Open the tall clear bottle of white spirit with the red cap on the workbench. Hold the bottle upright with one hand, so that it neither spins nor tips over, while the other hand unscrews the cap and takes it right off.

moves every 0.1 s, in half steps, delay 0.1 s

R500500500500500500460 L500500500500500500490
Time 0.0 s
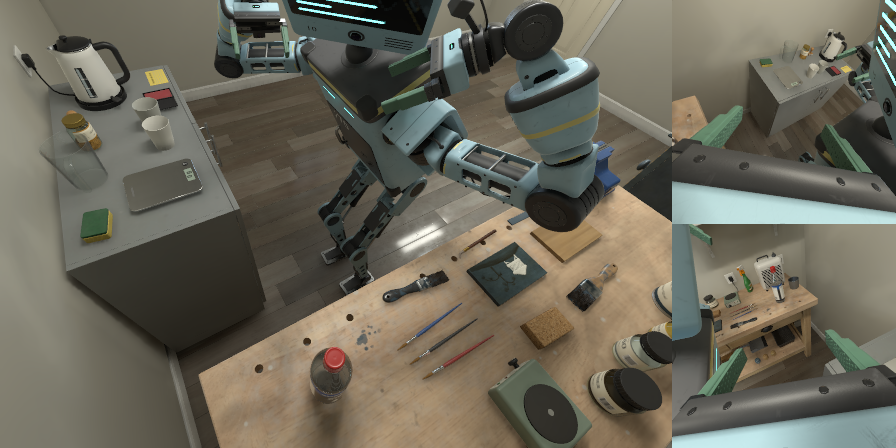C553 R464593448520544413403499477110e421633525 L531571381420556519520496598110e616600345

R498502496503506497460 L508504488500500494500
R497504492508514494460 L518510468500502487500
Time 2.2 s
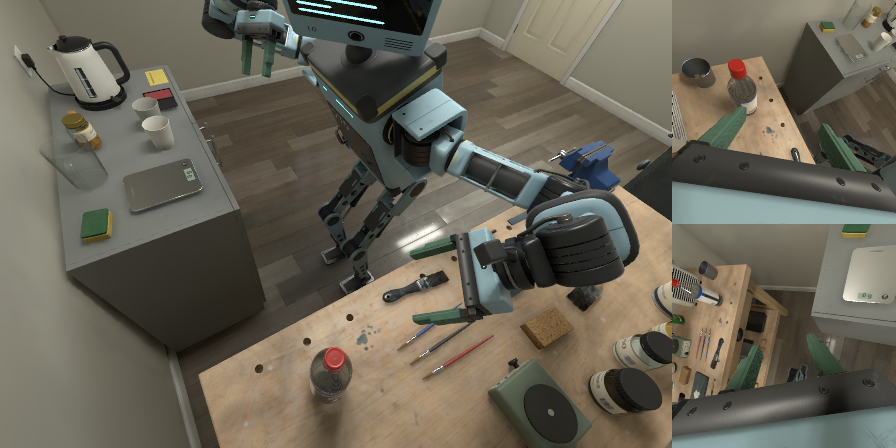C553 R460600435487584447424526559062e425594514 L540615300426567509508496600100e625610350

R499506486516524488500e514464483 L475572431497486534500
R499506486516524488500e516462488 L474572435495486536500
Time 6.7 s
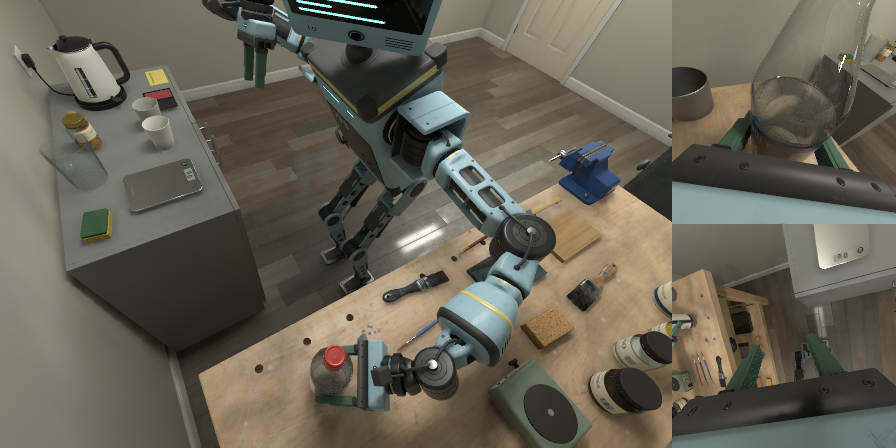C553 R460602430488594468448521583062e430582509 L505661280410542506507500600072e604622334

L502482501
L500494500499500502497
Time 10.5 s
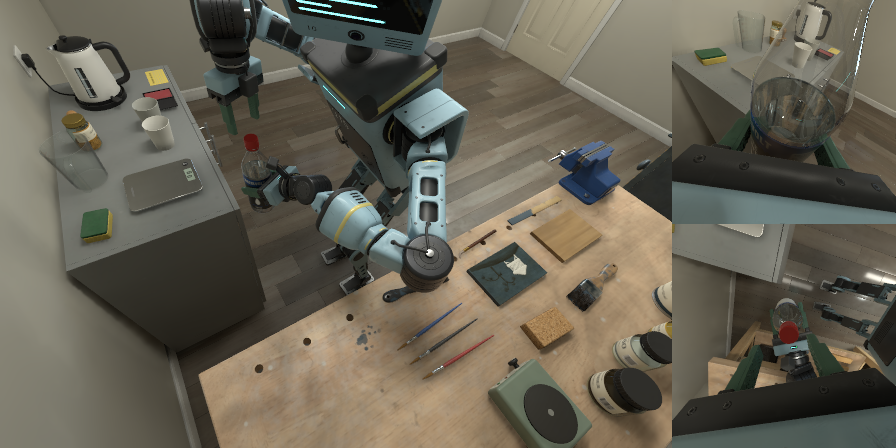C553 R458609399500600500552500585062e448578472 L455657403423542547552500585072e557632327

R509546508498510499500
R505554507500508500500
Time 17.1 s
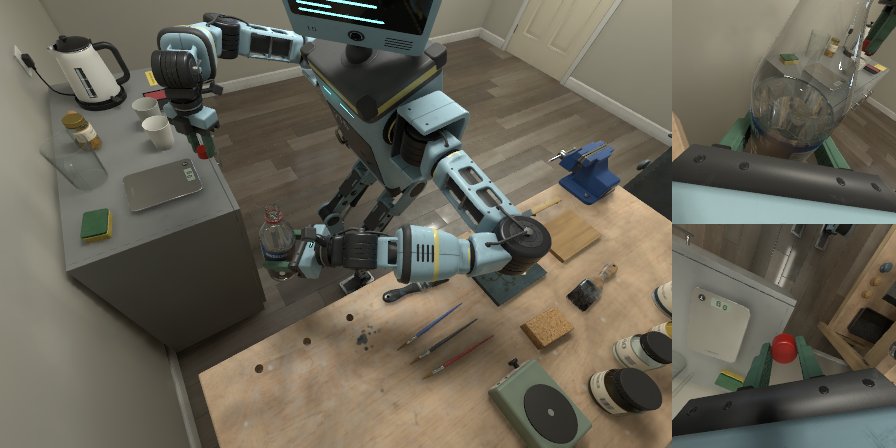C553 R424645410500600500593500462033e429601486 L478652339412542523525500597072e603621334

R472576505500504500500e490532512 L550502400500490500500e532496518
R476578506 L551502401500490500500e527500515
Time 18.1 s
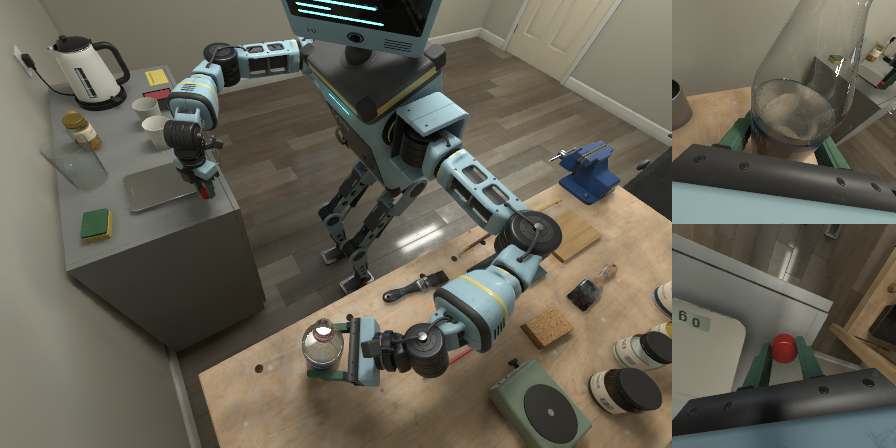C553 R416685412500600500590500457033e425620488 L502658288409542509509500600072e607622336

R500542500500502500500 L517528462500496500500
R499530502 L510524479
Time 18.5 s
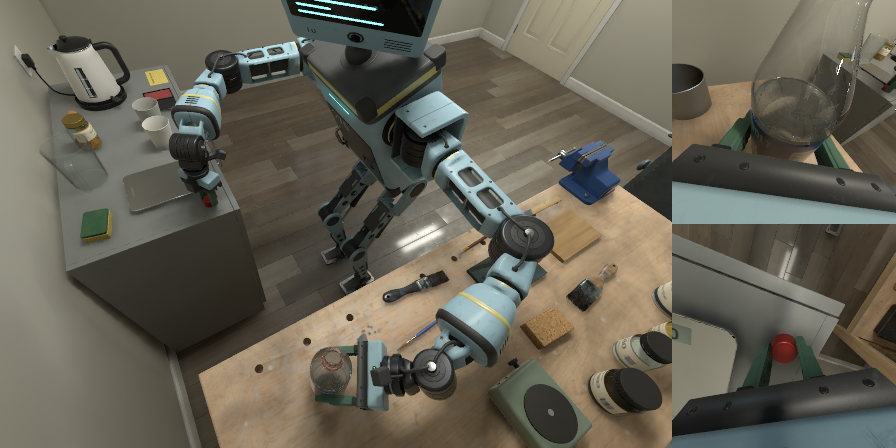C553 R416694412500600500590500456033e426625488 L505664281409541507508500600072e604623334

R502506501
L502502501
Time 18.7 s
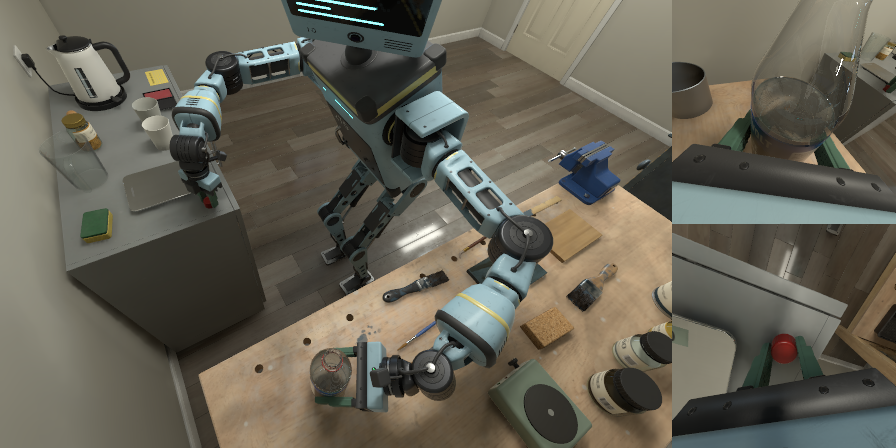C553 R416695412500600500590500456033e426626487 L504665280409542506507500600072e603623334

hold
hold
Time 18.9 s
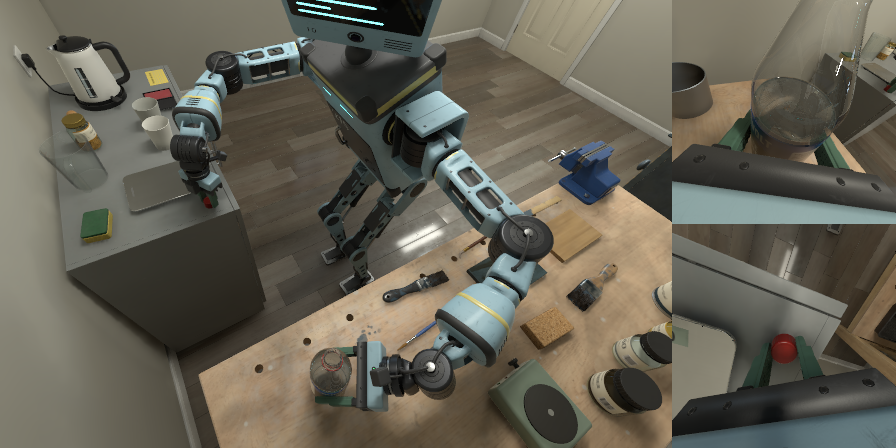C553 R416695412500600500590500456033e426626487 L505665280409541506507500600072e603623334

R500502500500500500529 L500504500501500498538
hold
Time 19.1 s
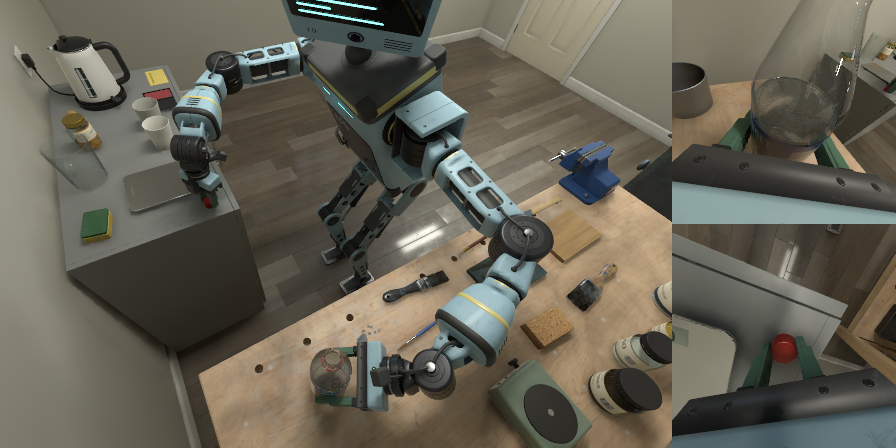C553 R416695412499600500590501456037e426626488 L505665280409541506507500600075e603623334

R500502500 L500504500
hold
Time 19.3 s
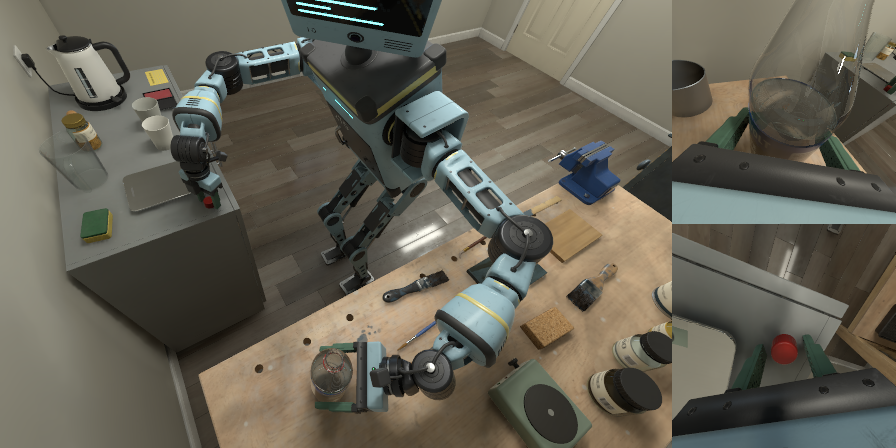C553 R416695412499600500590501456062e426626488 L505665280409542506507500600103e603623334

hold
hold
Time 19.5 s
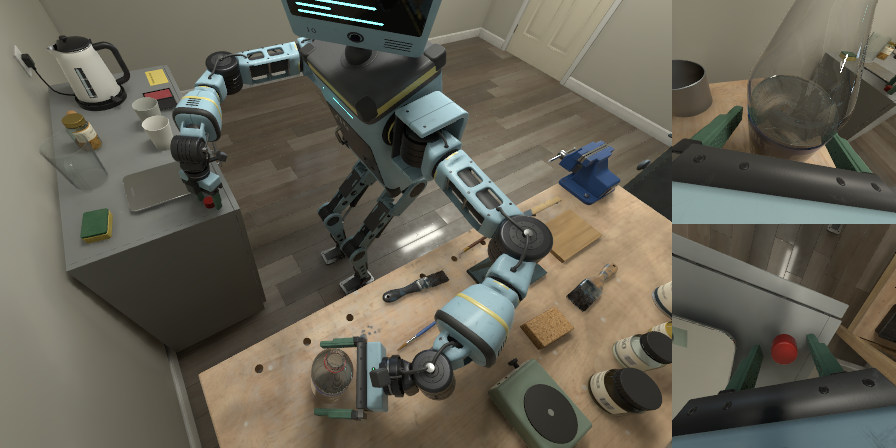C553 R416695412500600500590500456062e426626488 L505665280409542506507500600110e603623334

R502486501 L511494499
R502464501 L533484499
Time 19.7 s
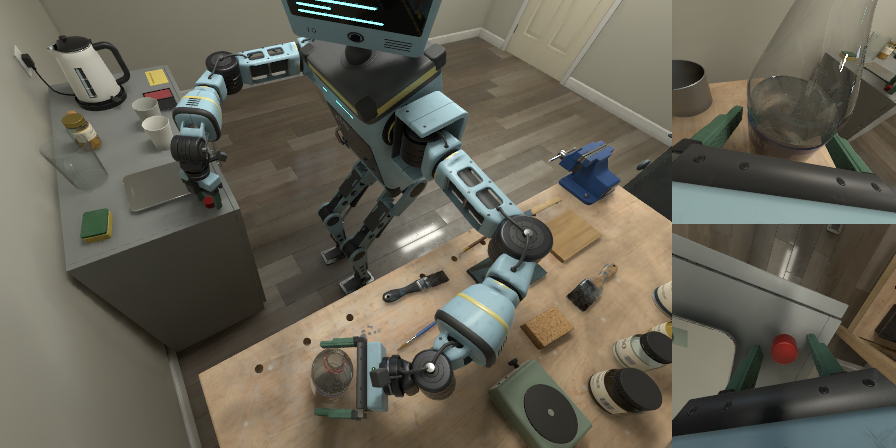C553 R416694412500600500590500456062e426626488 L505665280409542506507500600110e604623334

R503438505496500502500 L558468497
R508422509489500506500 L578452496
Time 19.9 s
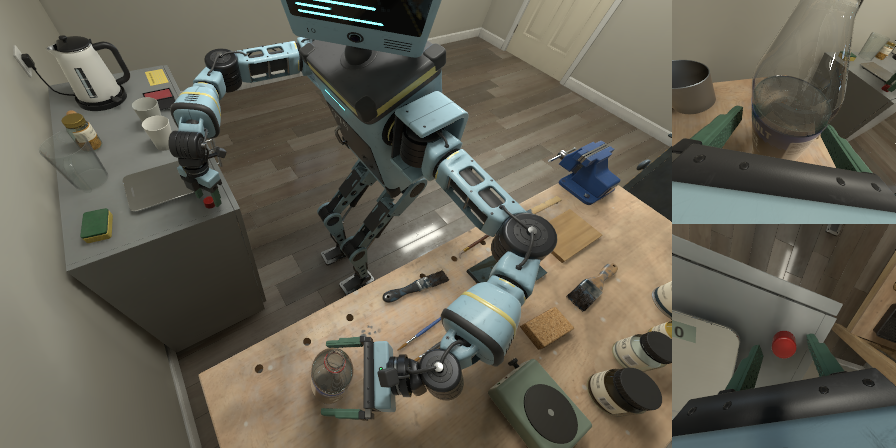C553 R416688412499600499590500456062e425622489 L511662280410542506507500600110e608622336

R511414512483500514500 L583440495
R511412515477500520500 L582432494
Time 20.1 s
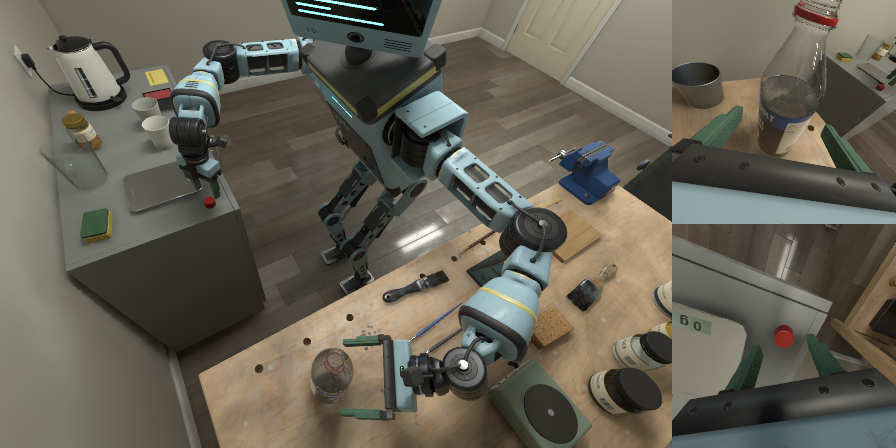C553 R417681413496600494590501456062e424620492 L518657280409542506507500600110e610621338

R509420513476500519500 L569436494
R509432511480500514500 L554446496
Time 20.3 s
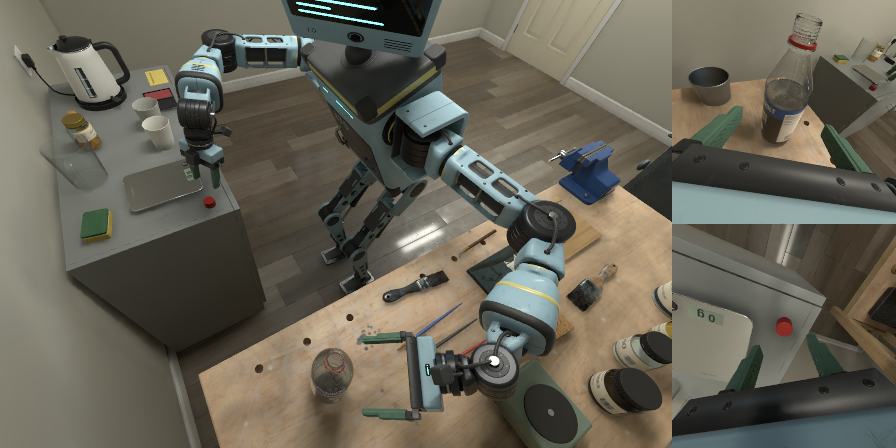C553 R418669415486598483590505456062e422613502 L529648279409542506507500600110e617619342

R508456507487500509500 L531464498
R503482503 L513484498
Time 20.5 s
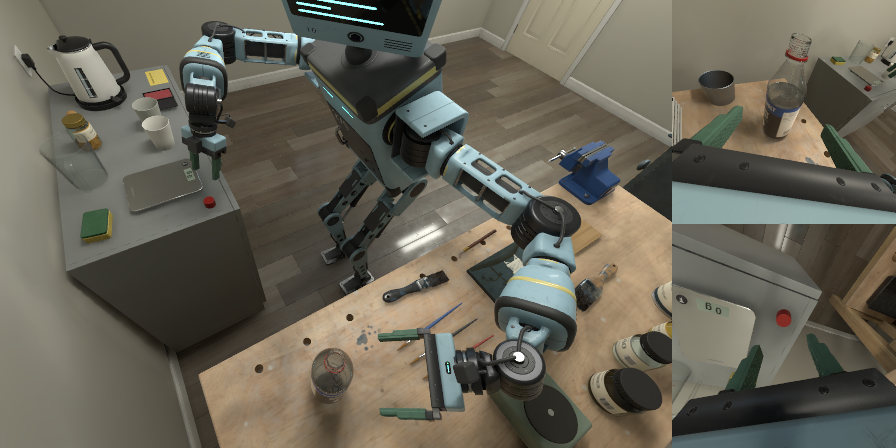C553 R419664416483596478589506455062e422612504 L532644279409542506507500600110e618618343

R500498500 L501498498
hold
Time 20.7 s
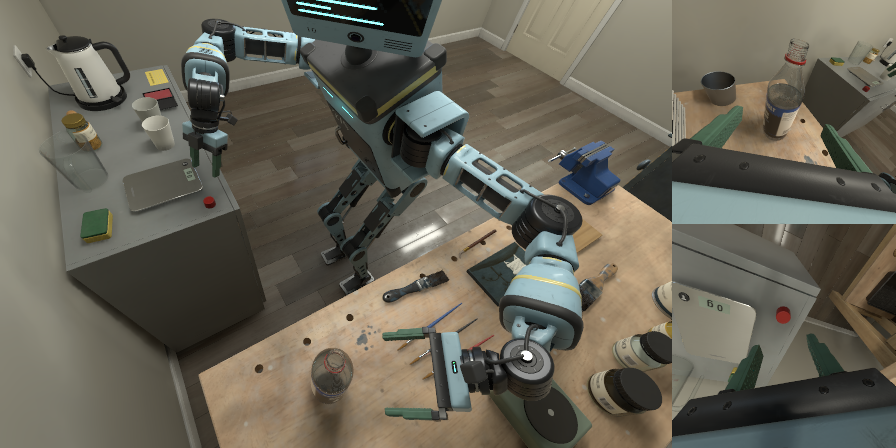C553 R419663416482596477589506455062e422611506 L533644278410542506507500600110e618618344

hold
hold
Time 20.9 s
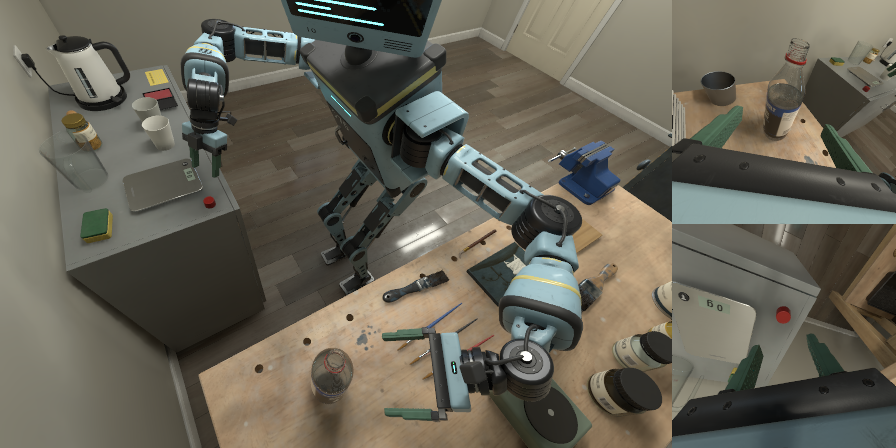C553 R419663416482596477589506455062e422611506 L533644278410542506507500600110e618618344

hold
hold
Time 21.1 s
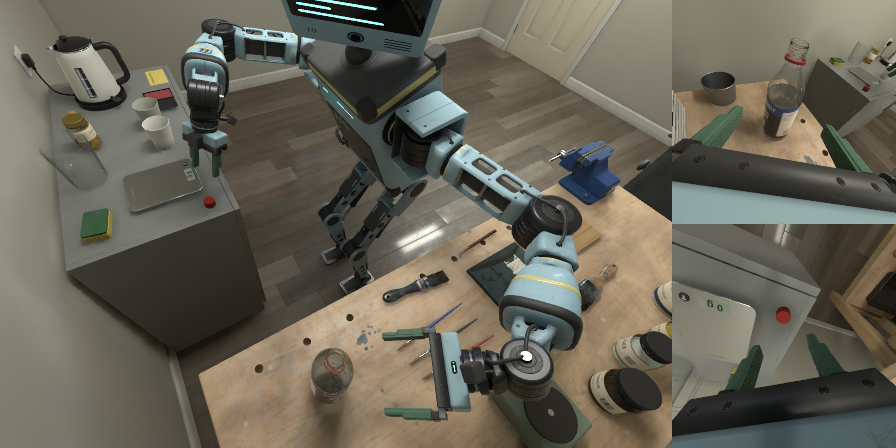C553 R419663416482596477589506455062e422611506 L533644278409542506507500600110e618618344

hold
hold
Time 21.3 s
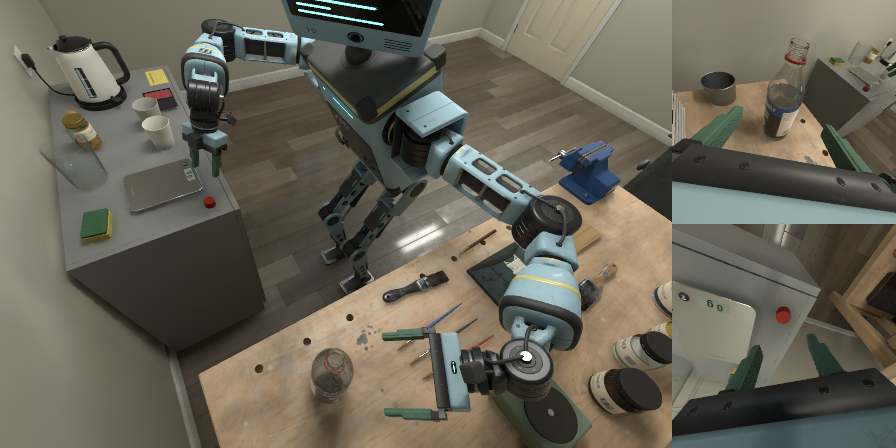C553 R419663416482596477589506455062e422611506 L533644278409542506507500600110e618618344

hold
hold
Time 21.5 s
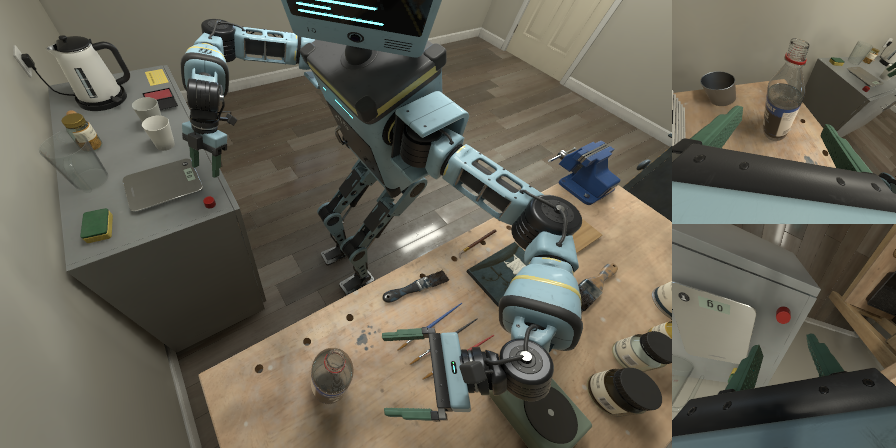C553 R419663416482596477589506455062e422611506 L533644278409542506507500600110e618618344

done
